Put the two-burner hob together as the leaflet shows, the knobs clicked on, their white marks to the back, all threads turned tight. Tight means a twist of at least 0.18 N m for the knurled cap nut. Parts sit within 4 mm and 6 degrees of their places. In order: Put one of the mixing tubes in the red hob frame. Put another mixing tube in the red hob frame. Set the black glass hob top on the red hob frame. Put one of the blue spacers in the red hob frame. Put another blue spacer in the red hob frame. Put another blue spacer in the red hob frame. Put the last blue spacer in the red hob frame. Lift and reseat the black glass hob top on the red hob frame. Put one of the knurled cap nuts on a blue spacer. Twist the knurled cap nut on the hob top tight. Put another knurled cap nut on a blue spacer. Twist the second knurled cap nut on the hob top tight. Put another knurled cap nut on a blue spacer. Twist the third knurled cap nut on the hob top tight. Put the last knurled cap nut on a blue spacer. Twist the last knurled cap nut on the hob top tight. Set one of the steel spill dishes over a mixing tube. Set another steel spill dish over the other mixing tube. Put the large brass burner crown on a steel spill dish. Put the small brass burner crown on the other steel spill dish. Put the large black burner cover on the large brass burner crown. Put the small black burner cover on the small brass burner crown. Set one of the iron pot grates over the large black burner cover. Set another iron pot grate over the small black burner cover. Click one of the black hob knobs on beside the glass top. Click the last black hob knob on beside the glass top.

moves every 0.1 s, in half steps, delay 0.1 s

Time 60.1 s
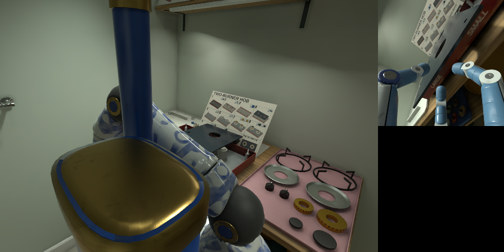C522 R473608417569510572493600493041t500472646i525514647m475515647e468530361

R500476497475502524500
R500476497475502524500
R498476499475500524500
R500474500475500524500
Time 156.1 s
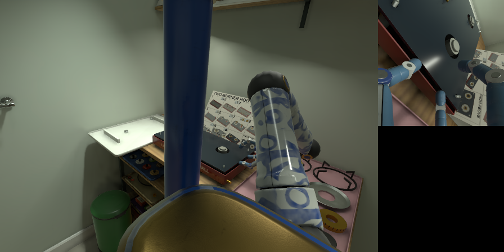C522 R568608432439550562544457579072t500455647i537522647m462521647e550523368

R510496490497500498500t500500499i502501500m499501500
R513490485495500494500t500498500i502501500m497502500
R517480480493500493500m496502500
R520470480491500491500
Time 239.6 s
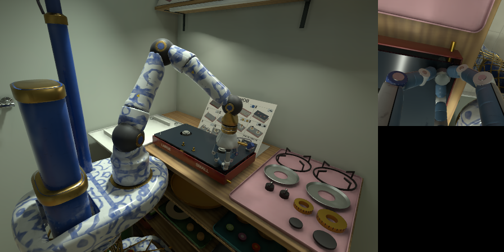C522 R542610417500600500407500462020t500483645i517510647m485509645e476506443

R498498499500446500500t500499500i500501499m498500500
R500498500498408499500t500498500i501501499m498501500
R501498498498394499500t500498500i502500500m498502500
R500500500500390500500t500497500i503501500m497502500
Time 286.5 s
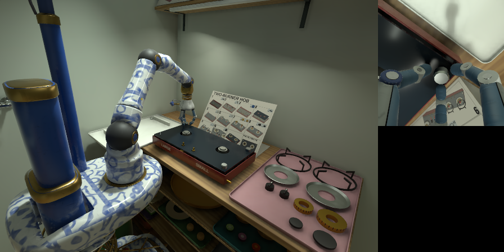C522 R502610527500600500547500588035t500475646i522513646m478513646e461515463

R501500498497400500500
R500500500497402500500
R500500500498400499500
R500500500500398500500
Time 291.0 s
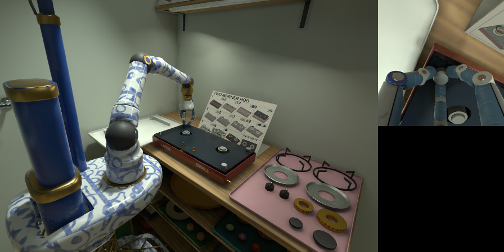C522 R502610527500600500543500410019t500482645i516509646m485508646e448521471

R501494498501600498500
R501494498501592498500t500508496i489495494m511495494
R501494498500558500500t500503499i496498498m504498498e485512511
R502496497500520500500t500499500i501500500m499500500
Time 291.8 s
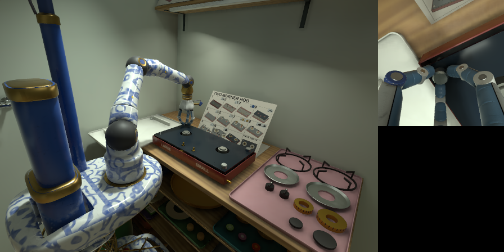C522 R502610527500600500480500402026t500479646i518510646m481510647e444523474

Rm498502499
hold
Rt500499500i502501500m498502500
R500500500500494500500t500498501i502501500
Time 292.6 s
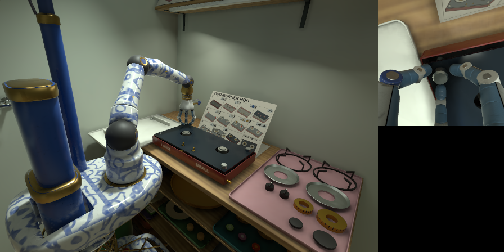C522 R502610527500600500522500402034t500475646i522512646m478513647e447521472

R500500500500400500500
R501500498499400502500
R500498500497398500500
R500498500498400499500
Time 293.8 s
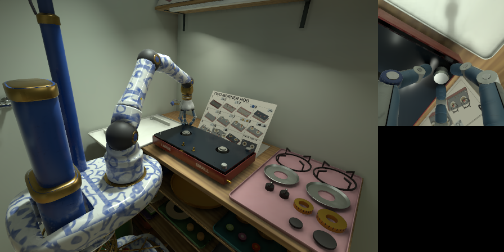C522 R502610527500600501556499583035t500475646i522513647m478513647e461515463

R502500501497400500500
R500500500498400499500
R501498498498400499500e513498492
R500500500497400500500
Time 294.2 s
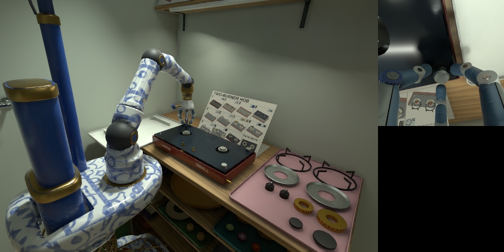C522 R502610527501600500472500596035t500475646i522513647m478513647e465515461

R499500502499400502500
R501500498500400500500
R501500498498400499500
R500500500498400499500
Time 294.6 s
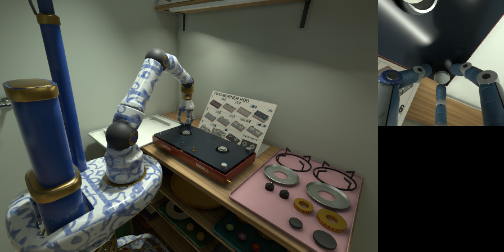C522 R502610527500600500417500556035t500475646i522513647m478513647e470515459

R500500500498400499500
R500498500497400500500t500502501i497498500m503498500
R500500500497400500500t500507501i492495500m508496500
R501502498500408500500t500511500i489494500m511494500
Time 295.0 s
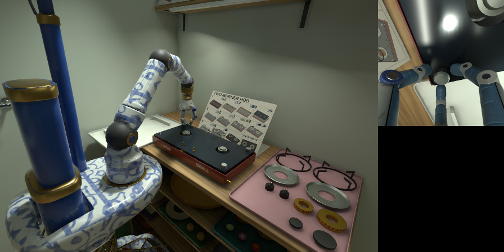C522 R502610527500600500402500483032t500476647i521512647m479512647e475515457

R500500500500444500500t500503499i497498499m502498499
R500498500t500505497i493496496m507496496
R500500500500498500500t500509495i487492492m514493492
Rt500508496i488492493m513495494
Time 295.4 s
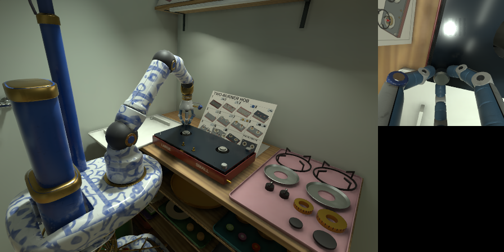C522 R502610527500600500413500450021t500482646i516510647m483509646e476516456

hold
Rt500507497
hold
hold
R500496500
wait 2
R501496498500542500500
R501496498502586501500
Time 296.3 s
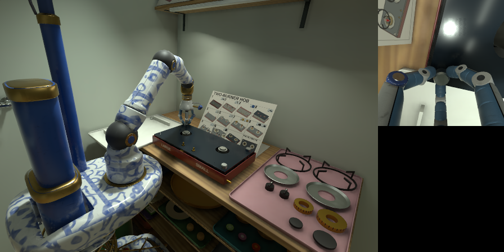C522 R502610527500600500408500462020t500483646i516508646m484510646e476516456

R500496500503600500500m512494494e473494510
R500496500501600498500t500508496i485494492m513491492
R500496500500600500500t500509496i483494492m514490492
R500494500502600501500t500510495i482494490m515489491
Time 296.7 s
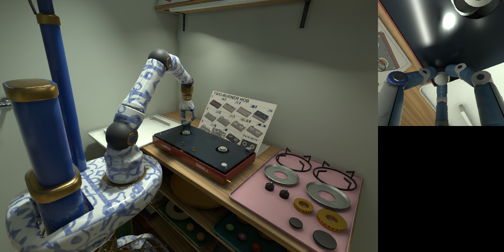C522 R502610527500600500407500538019t500483645i517507646m485511646e470515459

R500494500503600500500i482494491
R500494500503600500500m514489491
R502494501503600500500i481495491
R502494501502600501500
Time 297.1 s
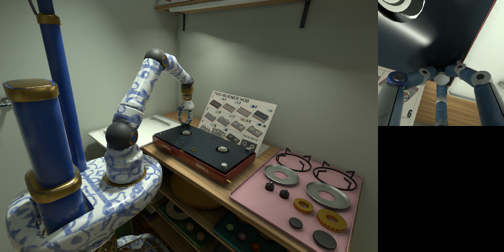C522 R502610527500600500460500592019t500483645i516507646m485510646e466515460

R502494501502600501500
R502494501503600500500e473502513
R503494500501600498500
R503494500501600498500
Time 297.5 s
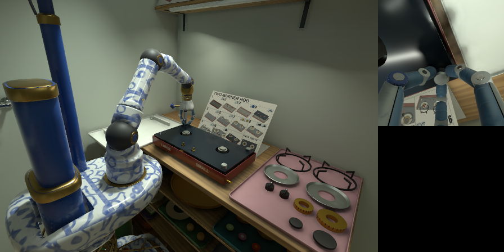C522 R501610527500600500536500593019t500483646i516507646m485509646e461515463

R503494500503600500500i481496491
R503494500503600500500
R503494500502600501500
R504494498500600500500
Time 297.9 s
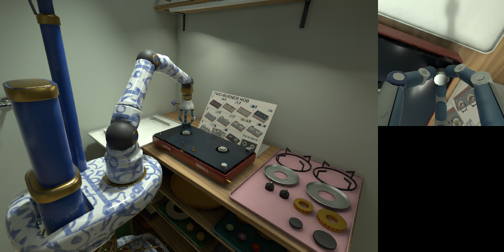C522 R501610527499600500591501542019t500483646i515507646m484509646e457516466

R504494498501602498500
R502494497501600498500
R502492497501600498500i482497491m515490491
R502492497501600498500e475510514
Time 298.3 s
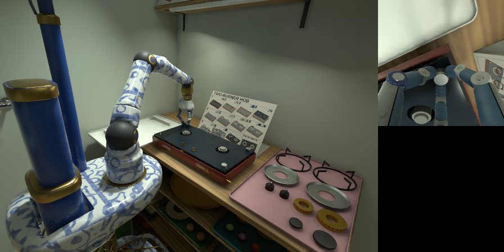C522 R502610528500600500594500466019t500482646i515507646m484509646e453518468

R502494497503602500500e474510516
R502492497502602501500
R501492496500600500500
R500492497500600500500
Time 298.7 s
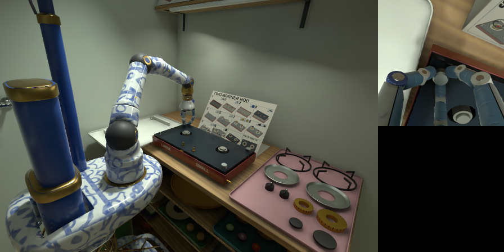C522 R502610528500600500534500406019t500482646i515508646m484508646e448521471

R500492497500600500500
R500492497500594500500t500508497i487496494m512493494
R500494497501556498500t500503499i495499498m504497498
R498494499500518500500t500499500i501500500m499500500
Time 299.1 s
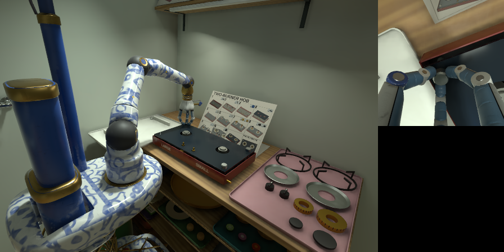C522 R502610527500600500480500402021t500482646i515508647m483509647e444523474

Rt500499500i501501500m499500500
R500496500500500500500t500498499i501501499m499501499
Rt500498499i501501499m498501499
Rt500495500i505503499m496502499
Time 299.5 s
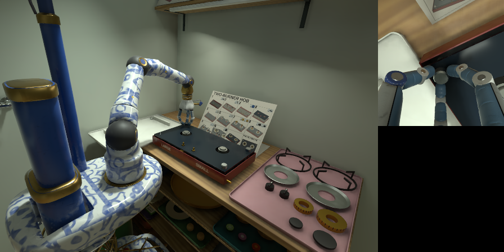C522 R502610527500600500480500402026t500479645i518510646m481510646e444523474

Ri506504500m496503500
Rt500496501i505503500
Ri502502500m499501500
R498500499500494500500
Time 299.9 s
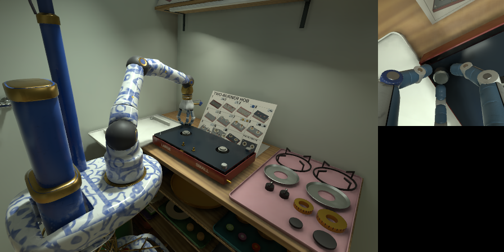C522 R502610527500600500480500402035t500475646i523513646m477513646e444523474

R500500497498458499500
R501500498498418499500
R502500501500402500500
R500498500500400500500e515490489
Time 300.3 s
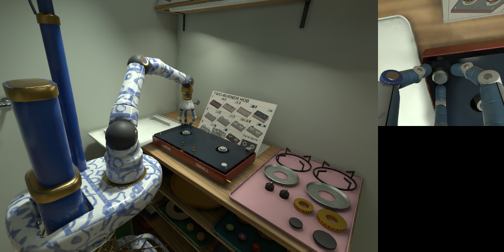C522 R502610527500600500540500409035t500475646i522513646m478512646e447521471

R500498500498400499500
R500500500498400499500
R501500498497400500500
R501500498497400500500
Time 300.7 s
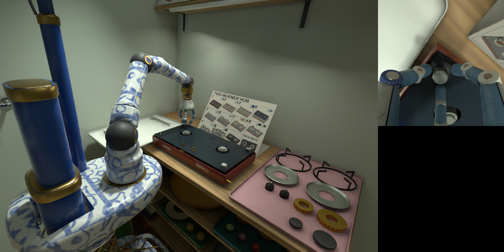C522 R502610527500600500589499454035t500475646i522513646m478512646e451519469

R499498502500400500500
R500498500500400500500
R500500500499400502500
R500500500497400500500
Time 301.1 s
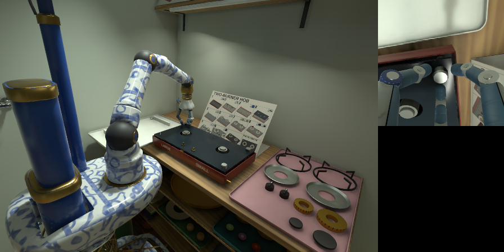C522 R502610527500600500595500530035t500475646i522513646m478512646e457517466

R500500500498400499500
R500500500500400500500
R500498500497400500500
R501498498497400500500e515498493
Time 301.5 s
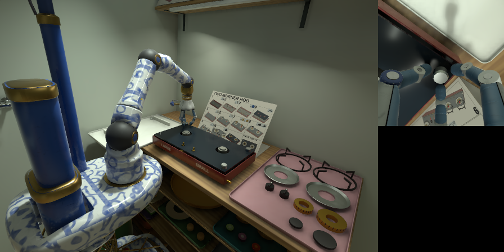C522 R502610527500600500538500592035t500475646i522513646m478512646e461515463

R500500500498400499500
R500500500498400499500
R500500500497400500500
R500500500499402502500
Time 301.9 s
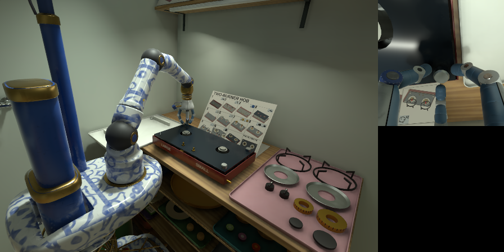C522 R502610527500600500471500596035t500475646i522513646m478512646e465515461

R500500500499400502500
R500500500498400499500
R500500500498400499500
R500500500498400499500
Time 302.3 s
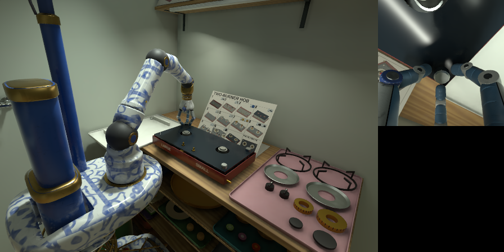C522 R502610527500600500412500548035t500475646i522513646m478512646e470515459

R501500498498402499500
R500500500497402500500t500502500i499499500m502499500
R500500500497400500500t500508500i494496500m507497500
R500500500499408502500t500512500i491494500m510495500
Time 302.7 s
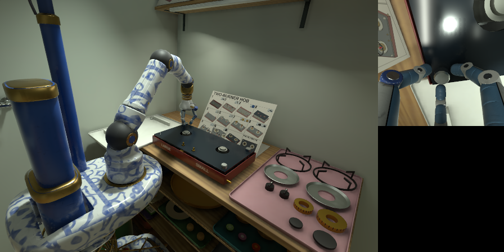C522 R502610527500600500404500473031t500477647i521512646m479512646e475516457

R500498500500444500500t500511500i490494500m510495500
Rt500502500i496498500m501499500
R500500500500498500500t500504497i495497496m506497496
Rt500509495i489493493m512493493
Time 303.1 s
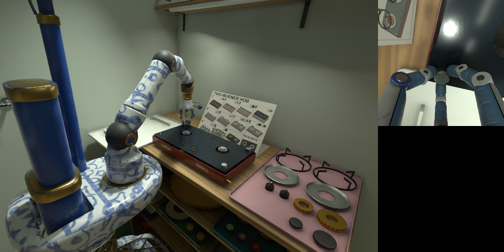C522 R502610527500600500414500450021t500483647i516510647m483509647e476516456

R500500500m513493493
hold
R500498500500506500500t500508496m512494494
R500498500502542501500e484496505
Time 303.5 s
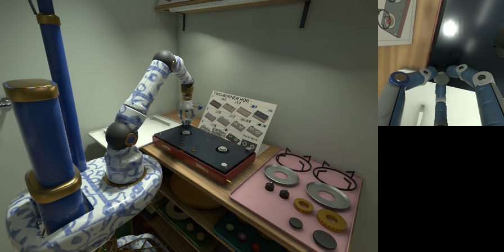C522 R502610527500600500413500452020t500484646i516509646m484509646e476516456

R500498500503582500500
R498498499501598498500t500508496i488495494m512492494
R500498500502600501500t500510495i486495493m513491493
R500496500502600501500t500511494i484494492m514490491
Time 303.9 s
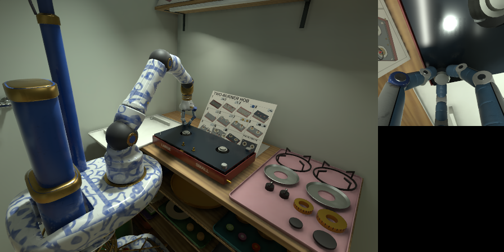C522 R502610527500600500402500518019t500484646i517508646m485510646e472515458

R500496500502602501500t500512494i483494491m515490491
R500496500503602500500
R499496502501600498500i483494492
R500496503500600500500
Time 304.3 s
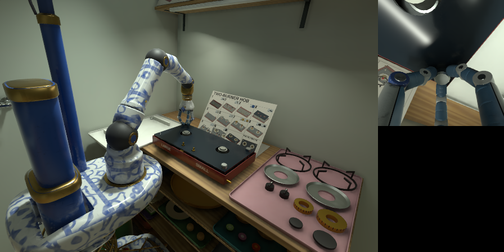C522 R502610527500600500443500582019t500484646i517508646m485509646e467515460

R500496503502600501500
R502496501503600500500
R502496501503600500500
R502496501503600500500e473502513
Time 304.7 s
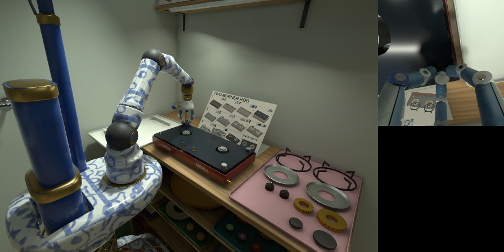C522 R502610527500600500517500599019t500484646i517508646m485509646e463515462

R502494501501602498500i483496492m514490492
R503494502501600498500
R503494502503600500500
R504494501503602500500
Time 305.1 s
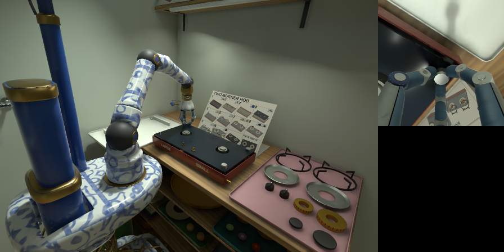C522 R501610527500600500581500558019t500483646i516508646m484508646e458516465

R503494500503600500500
R503494500501600498500
R503494500500602500500m516491491
R504494498502600501500
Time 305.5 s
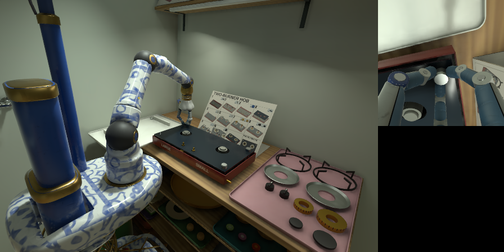C522 R501610528500600500599500484019t500483646i515509646m483508646e454518468

R504494498503600500500
R504494498501602498500e474512516
R502494497500600500500
R502494497500600500500
